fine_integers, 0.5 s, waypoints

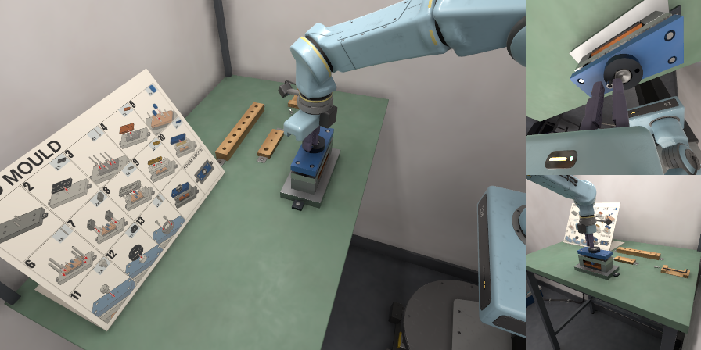R 585 54 125, 0 0 -100, -28 -96 0, 14. Camera 440 576 570, 33 -62 -71, -91 -41 -6
58490,5372,12462,31095,-4438,32,1366

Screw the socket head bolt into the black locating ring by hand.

58902,5279,12361,30468,7576,39,1366
